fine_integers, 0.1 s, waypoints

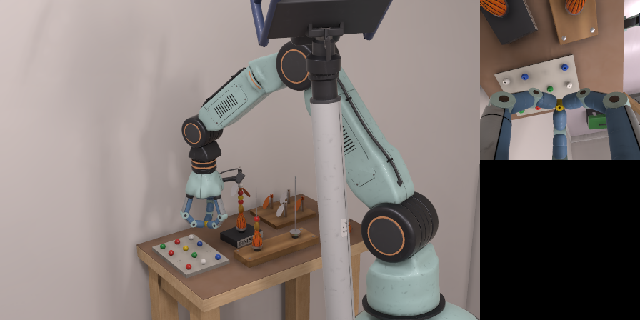R 470 147 100, 0 0 -100, -70 71 0, 10, tips 0 -14 132, 11 6 132, -11 6 132. Base. Camera -991 1041 937, 77 -53 -36, -57 -82 -2
46987,14731,10030,-11935,29031,-2,997,0,-1363,13214,1087,606,13219,-1126,626,13222,0,0,0

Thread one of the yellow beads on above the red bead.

44717,9820,15143,-10202,29728,73,0,0,-1063,13014,870,497,13092,-908,524,13097,-34,-33,-2
